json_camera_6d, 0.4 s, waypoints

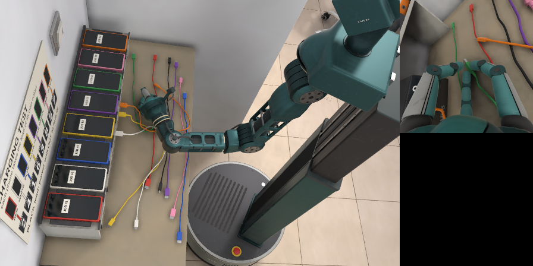R -200 -135 1417, -39 -49 78, 28 75 60, 15, tips 0 -15 152, 14 8 153, -13 8 152. Base. Camera 1228, 17 -47 -87
{"arm": {"position": [-0.200, -0.135, 1.417], "rotation": [0.877, -0.457, 0.152, 0.284, 0.746, 0.603], "gripper": 0.015, "thumb": [0.000, -0.015, 0.152], "index": [0.014, 0.008, 0.153], "middle": [-0.013, 0.008, 0.152]}, "base": [0.000, 0.000, 0.000]}

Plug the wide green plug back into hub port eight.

{"arm": {"position": [-0.200, -0.135, 1.420], "rotation": [0.885, -0.434, 0.168, 0.265, 0.767, 0.585], "gripper": 0.015, "thumb": [0.000, -0.015, 0.152], "index": [0.014, 0.008, 0.153], "middle": [-0.013, 0.008, 0.152]}, "base": [0.000, 0.000, 0.000]}
